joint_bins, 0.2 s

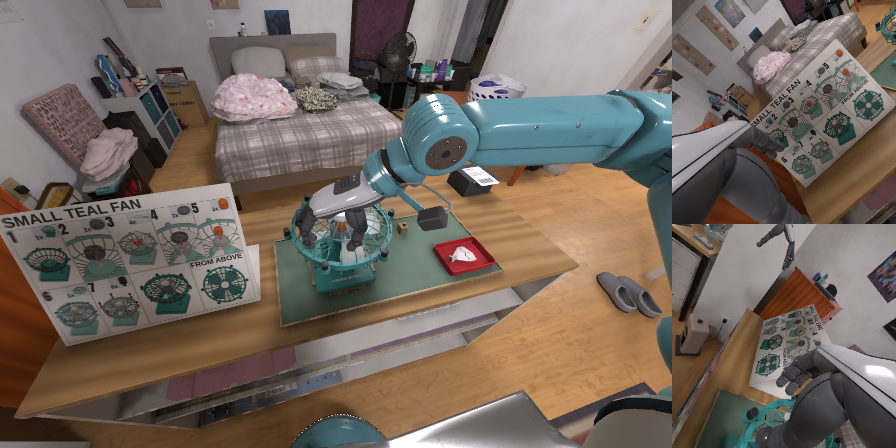R joints 113 51 -96 129 93 -47 11, 399 -73 254, 3 8 -100, 36 93 8, 52, tips 16 13 124, 24 80 125, 6 81 125. L joints -6 63 68 138 89 -111 24, 300 427 317, 0 0 -100, -100 0 0, 96, tips 15 12 123, 21 -106 124, 4 -106 125. Torso joints 276. Base. Head -14 46. Camera 159 -20 552, 68 -17 -72, -25 -97 0

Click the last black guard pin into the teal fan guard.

135 149 129 143 120 117 151 139 128 128 128 128 128 128 128 128 128 128 128 128 128 128 128 128 255 128 128 128 128 128 128 128 128 128 128 128 128 128 128 128
